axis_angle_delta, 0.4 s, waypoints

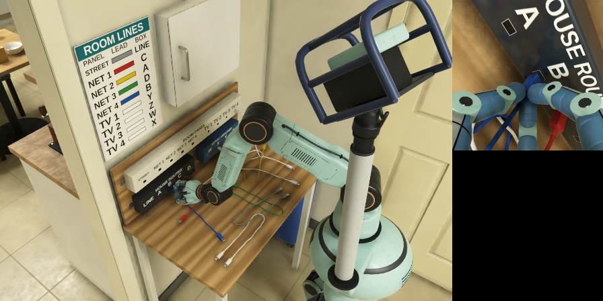R 626 169 72, 86 0 -50, 25 -87 43, 6, tips 0 -11 146, 8 4 145, -10 6 147. Base. Camera -186 913 1200, 46 -61 -64, -80 -60 -1

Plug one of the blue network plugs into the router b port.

position: 0.3 0.0 0.2; rotation: 0.14 0.98 -0.15 0.8; gripper: 0.0; thumb: 0.0 1.1 -0.5; index: -1.2 -0.7 -0.7; middle: 1.3 -0.7 -0.8
base: -0.1 0.0 0.0
